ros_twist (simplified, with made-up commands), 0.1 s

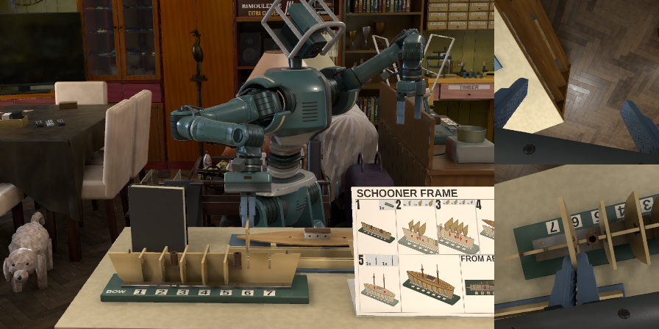R 369 -667 170, 20 -27 -94, -80 -60 0, 4. L 405 101 317, 0 0 -100, 0 100 0, 110. Base. Camera 1262 -1717 667, -63 74 -25, 76 65 -2

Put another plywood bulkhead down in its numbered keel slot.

right_twist: {linear: {x: 0.003, y: -0.003, z: -0.025}, angular: {x: 0.00, y: 0.00, z: 0.00}}
right_gripper: {position: 0.000}
left_twist: {linear: {x: 0.000, y: 0.000, z: 0.000}, angular: {x: 0.00, y: 0.00, z: 0.00}}
left_gripper: {position: 0.110}
cmd_vel: {linear: {x: 0.000, y: 0.000}, angular: {z: 0.00}}
